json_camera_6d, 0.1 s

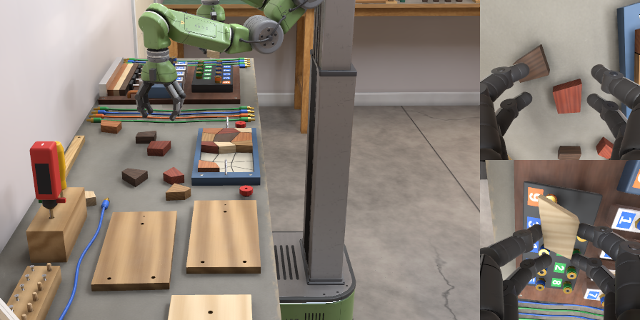R -97 -379 2182, 1 92 40, -98 8 -17, 32, tips 18 -24 147, 18 24 147, -18 19 146, -18 -18 145. L -219 -132 1789, 0 92 40, 96 11 -26, 65, tips 19 40 146, 18 -41 147, -18 -41 147, -18 41 147. Base. Camera 679, 0 -92 -40
{"right": {"position": [-0.097, -0.379, 2.182], "rotation": [0.192, 0.394, -0.899, -0.981, 0.083, -0.173], "gripper": 0.032, "thumb": [0.018, -0.024, 0.147], "index": [0.018, 0.024, 0.147], "middle": [-0.018, 0.019, 0.146], "ring": [-0.018, -0.018, 0.145]}, "left": {"position": [-0.219, -0.132, 1.789], "rotation": [0.286, -0.380, 0.880, 0.958, 0.114, -0.262], "gripper": 0.065, "thumb": [0.019, 0.040, 0.146], "index": [0.018, -0.041, 0.147], "middle": [-0.018, -0.041, 0.147], "ring": [-0.018, 0.041, 0.147]}, "base": [0.000, 0.000, 0.000]}

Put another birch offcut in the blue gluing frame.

{"right": {"position": [-0.097, -0.379, 2.182], "rotation": [0.192, 0.394, -0.899, -0.981, 0.082, -0.173], "gripper": 0.017, "thumb": [0.018, -0.018, 0.145], "index": [0.016, 0.018, 0.146], "middle": [-0.018, 0.019, 0.145], "ring": [-0.018, -0.019, 0.146]}, "left": {"position": [-0.219, -0.133, 1.789], "rotation": [0.286, -0.379, 0.880, 0.958, 0.114, -0.262], "gripper": 0.065, "thumb": [0.019, 0.040, 0.146], "index": [0.018, -0.040, 0.147], "middle": [-0.018, -0.040, 0.147], "ring": [-0.018, 0.040, 0.147]}, "base": [0.000, 0.001, 0.000]}
